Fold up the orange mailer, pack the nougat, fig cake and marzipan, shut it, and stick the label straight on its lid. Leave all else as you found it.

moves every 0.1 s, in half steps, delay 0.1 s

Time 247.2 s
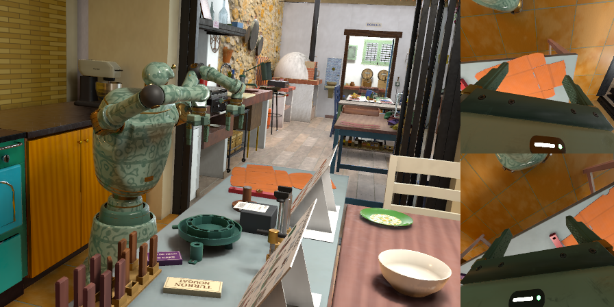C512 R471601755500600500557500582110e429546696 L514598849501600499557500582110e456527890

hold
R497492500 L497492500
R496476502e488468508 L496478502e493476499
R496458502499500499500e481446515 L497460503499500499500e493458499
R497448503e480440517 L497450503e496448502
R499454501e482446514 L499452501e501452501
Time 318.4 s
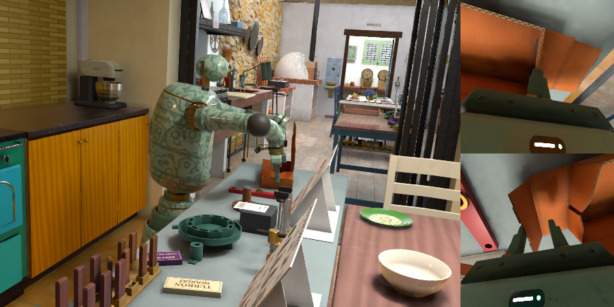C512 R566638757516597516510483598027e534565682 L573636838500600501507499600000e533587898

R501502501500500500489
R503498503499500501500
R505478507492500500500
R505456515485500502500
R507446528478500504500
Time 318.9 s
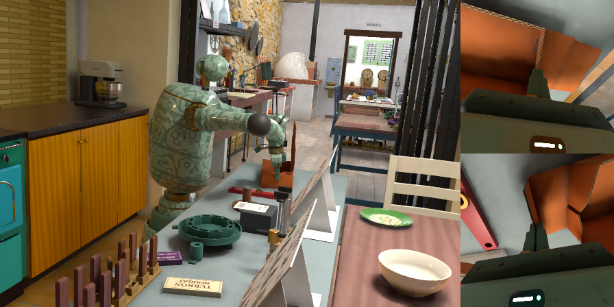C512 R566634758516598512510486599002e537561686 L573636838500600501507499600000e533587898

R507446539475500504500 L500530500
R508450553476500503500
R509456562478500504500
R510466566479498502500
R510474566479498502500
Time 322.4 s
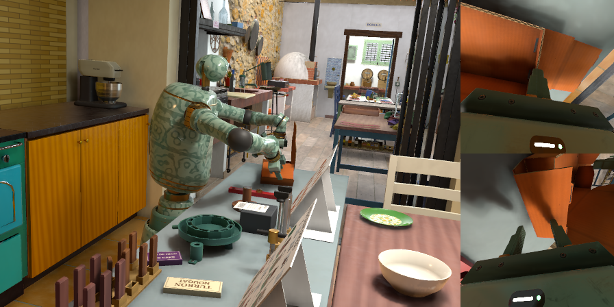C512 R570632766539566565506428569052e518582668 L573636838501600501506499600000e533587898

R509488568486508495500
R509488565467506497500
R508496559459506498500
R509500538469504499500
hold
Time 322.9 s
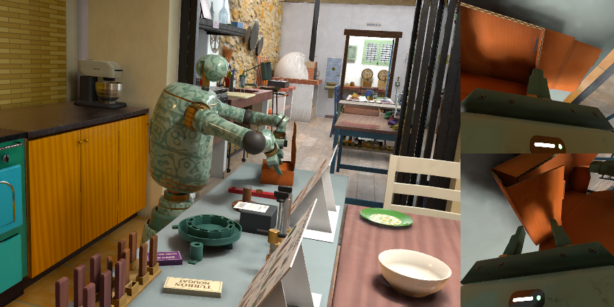C512 R571630782545575548508443582052e536580685 L573636838501600501506499600000e533587898

hold
hold
hold
R500516508483502498500 L499522501
R501528514463504496500 L499516501
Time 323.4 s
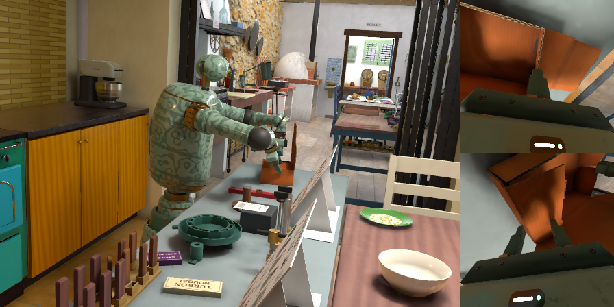C512 R571630782545577545508446584052e538579688 L573636838501600501506499600000e533587898

R501536514454504494500
R500536506452504494500
R501538499450504492500e539456603
R501534493451502491494e529442608
R502526480461502489500e517442586
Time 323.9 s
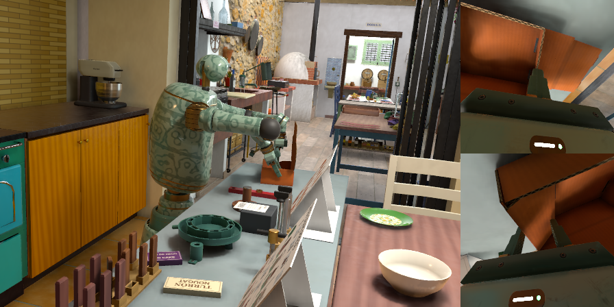C512 R571640784553585505509488599046e549567713 L573635838500600501507499600000e533587898

R501520469470502489463e507454561 L499516501
R500516473473500494500e504472549 L499510501
R499510489477500501500 L497504500
R501510496485502502500 L497504500
R500512497
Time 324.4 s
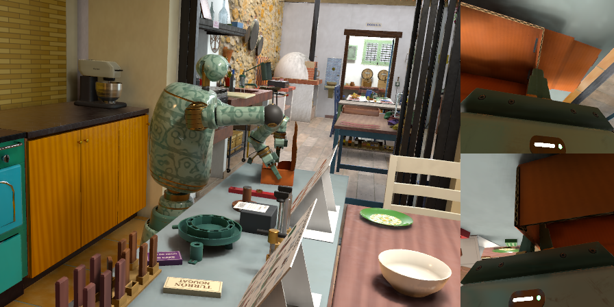C512 R571642779557581488509508599012e550560724 L573635839500600501507499600000e533586898

R500524497 L499504499
R500538497
R500548497
R500550497
R500540497490500505500
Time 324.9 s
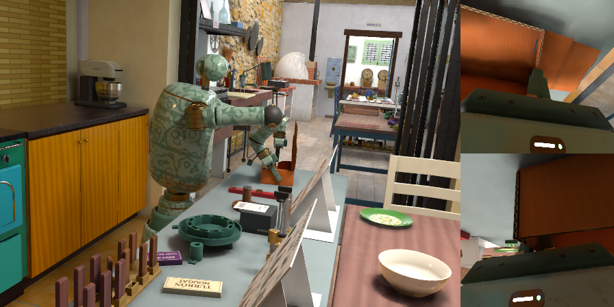C512 R571645779558581490509506599013e550562724 L573635838500600501507499600000e533586898

hold
hold
hold
R503532497492502500520 L506472505500502500500e503488503
L508442512497504500500e500474508
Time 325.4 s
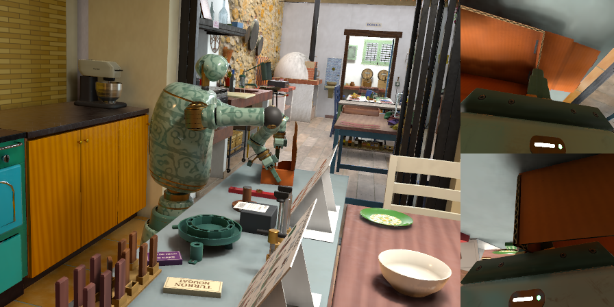C512 R571646779555583489509507599030e550563724 L573633839500600501507499600000e533586898

L511444532487504499500e479480532
R506524497496500496500 L511470553474502498540
R504520498499502507500 L515496579463498496540
R504516498502502518500 L520508591456498495540
R504510498505502524500 L517522594453496495515
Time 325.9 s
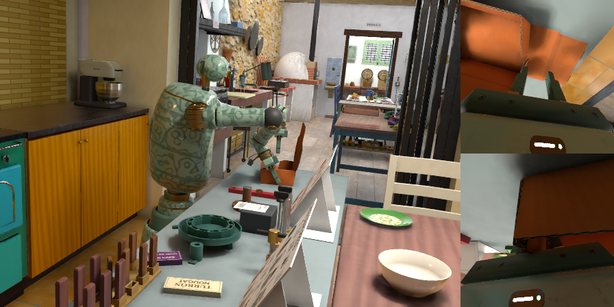C512 R570647779546588489508509599032e550564722 L576626854503597476508524597046e519586912

R500502500507502525500 L514532591453496495500
R497496500507502528500 L511542589454496494500
R496492502508502529500 L511550583456494492500
R494490503510502531500 L512568567460494493500
R494490503510502534500 L510584552464494495500
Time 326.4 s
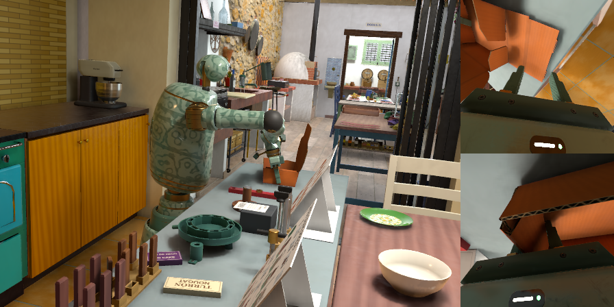C512 R570646779521598495508504600032e549566715 L580638877510579439506560579052e503592919

R496490502510502534500 L510594542466494496500
R496488502507502531500 L510588539469496496500
R496492502504502520500 L505558524480498498500
hold
R499500499
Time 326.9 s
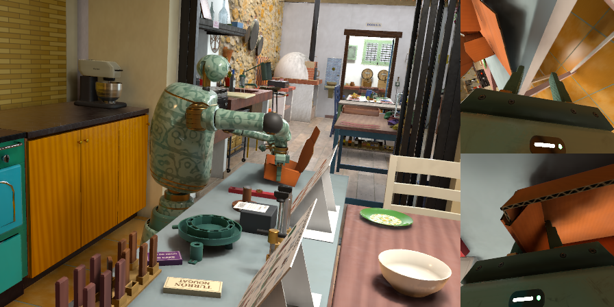C512 R569644780500600500509500600032e549567713 L582655885514563424506576564052e506603913

hold
hold
hold
R497500497
L497498500
R496500499
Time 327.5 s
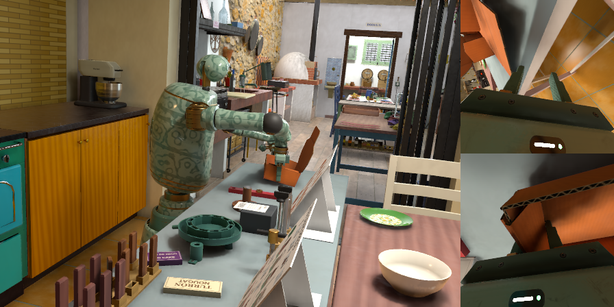C512 R569644780500600500509500600032e549567713 L582655885514564424506576565052e505602913

L499500499
hold
hold
R504508498496498478500
R507516498492498455500e502496507
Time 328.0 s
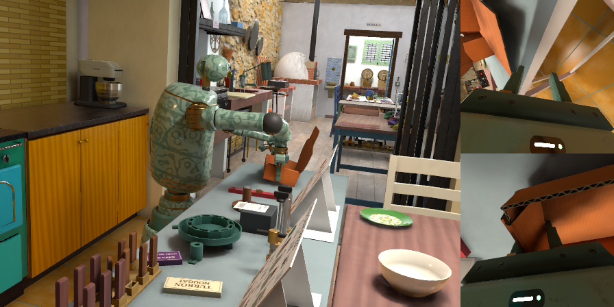C512 R569645779506600499509501600033e549567713 L582655885513564424506576565052e505602913

R511512499490498445500
R515502498489498444490
R517488496486498444477
R515480495483498450500
R511484494483498468500
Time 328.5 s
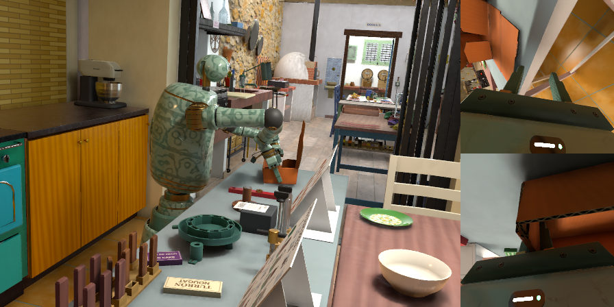C512 R573644779555583489509507599012e550561722 L582655885513564424506576565052e505602913

R505496494483498489500
R501502496487500499497
hold
hold
R500508494495504506500 L496460496510518492500
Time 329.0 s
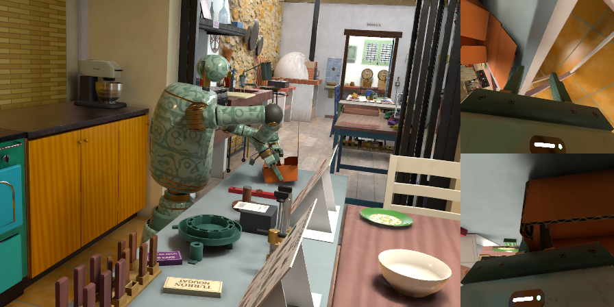C512 R573643779556582488508510599012e550560725 L582655884513564424506576565052e505602913

R501510496499504510500 L494422492519538485528
R501512496503504511500 L494410483523548481500
R503512497503504511500 L496422475523548481500
R503510497503504511500 L497442468525548482500
R501508499505504510500 L498456463523548483500
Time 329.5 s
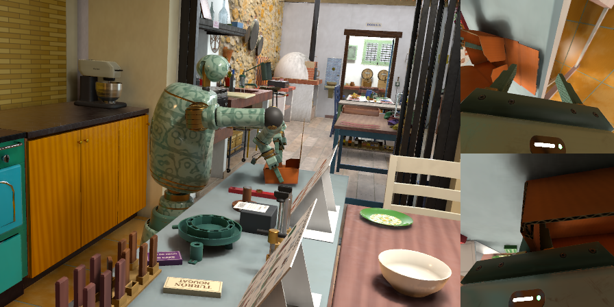C512 R574646779548587491510504599011e550563719 L581636879497577437543558569080e510594915

R500504500503502506500 L501466457523548483500
L502468453522548482500
L502470450522548482500
L502470453523548481500
L502472453525548482500
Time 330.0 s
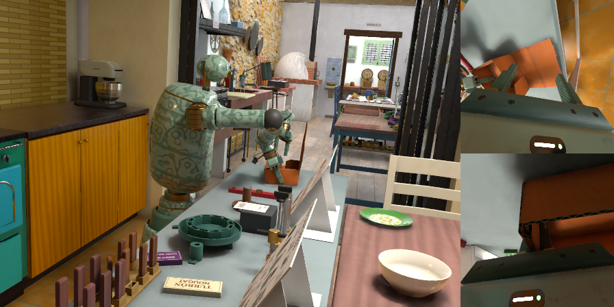C512 R574647779545589493511502599010e550564718 L581627866488591461581532549080e519591910

L503476449525548482500
R500500497497500500500 L500484441522546482500
L498490434522546482500
L498500425522548482500
R500500500 L498508419525548482500
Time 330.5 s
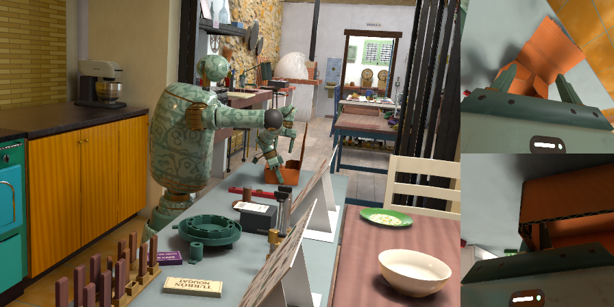C512 R574647779545589493511503599010e550564718 L581624851492598484598511518080e529589901

L496512418525548482500
L495510422522544482500e534514442
L496506451512528490500
L498502482
L500502500500500500500
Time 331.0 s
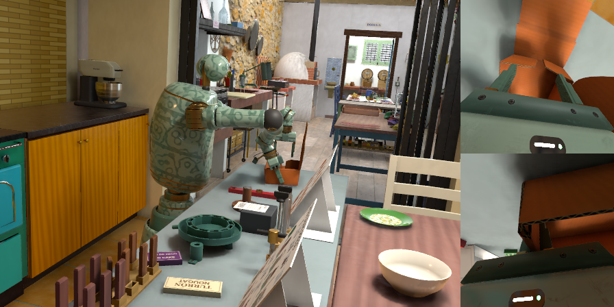C512 R574647779545589493511503599010e550564718 L581627836501600500599499489080e536592890

hold
R499498499499502499505 L500500500
R497498497497504497500 L507510498500504500500
R497498500493508496500 L515522495500508500500
L513528495
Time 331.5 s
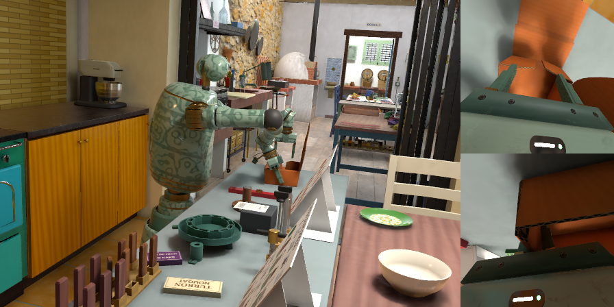C512 R574647779546588489515505599015e550564720 L583630836501600500599499486080e536594888

L504524498
R499498499 L499514499
R499498499499500499500 L497508500500500500493
L497510500
R500500500500500500500 L499512501500500500492
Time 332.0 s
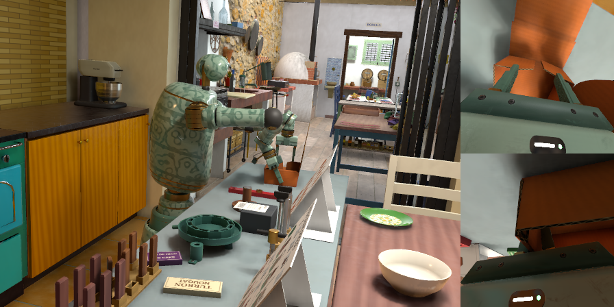C512 R573646779546588488515505599015e550563721 L583632835501600500599499485073e536596888

hold
L499512501
L499514501500500500500
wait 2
R500498500500502500500 L497518500
R499498499500504500500 L497522500
R497500497500506500500
